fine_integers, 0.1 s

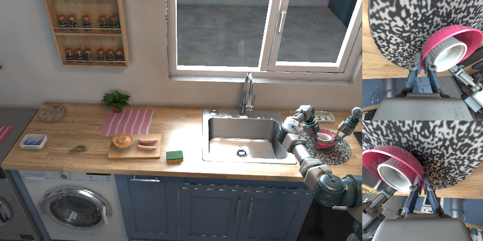R 607 -44 57, -15 41 -90, -51 -81 -29, 4. L 607 64 58, -13 -41 -90, 52 -80 29, 6. Base. Camera -788 757 1287, 78 5 -62, 6 -100 0
60706,-4435,5724,-26550,6973,3610,384,60656,6423,5829,26534,7177,-3307,629,0,0,0

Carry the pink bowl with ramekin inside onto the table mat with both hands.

60712,-4403,5301,-26535,6943,3534,0,60640,6428,5354,26521,7134,-3296,0,5,-13,0
